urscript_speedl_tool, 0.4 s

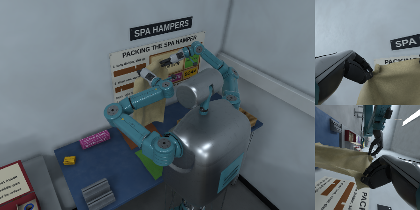R 50 655 1284, -73 56 38, -57 -20 -80, 3, tips 20 40 123, 21 58 125, 4 57 125. L -63 655 1152, -27 51 82, 76 64 -14, 0, tips 16 -41 122, 21 -56 125, 4 -54 124. Base. Camera 1200, 1 60 80, 100 -2 0

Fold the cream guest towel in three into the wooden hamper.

speedl(in_tool([0.000, 0.000, 0.000, 0.00, 0.00, 0.00]), a=5) # right
rq_move(255) # right
set_thumb([0.000, 0.000, 0.000]) # right
set_index([0.000, 0.000, 0.000]) # right
set_middle([0.000, 0.000, 0.000]) # right
speedl(in_tool([0.000, 0.000, 0.000, 0.00, 0.00, 0.00]), a=5) # left
rq_move(255) # left
set_thumb([0.000, 0.000, 0.000]) # left
set_index([0.000, 0.000, 0.000]) # left
set_middle([0.000, 0.000, 0.000]) # left
set_base([-0.128, -0.216, -0.270])
